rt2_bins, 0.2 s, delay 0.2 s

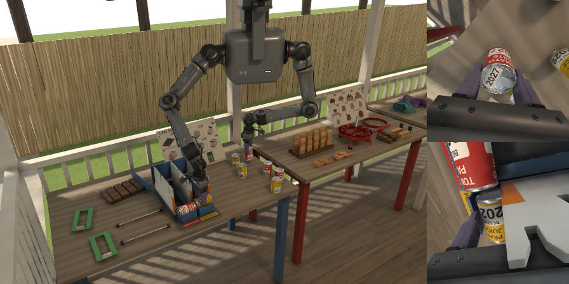R 404 -355 885, 0 0 -100, -91 -40 0, 62. L -44 -11 907, 0 -2 -100, 86 -51 1, 53. Base. Camera 1746 -396 1872, -89 8 -44, 11 99 -4

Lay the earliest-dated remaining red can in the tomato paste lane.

0 126 128 160 130 127 128 53 152 115 158 117 122 128 140 128 128 128
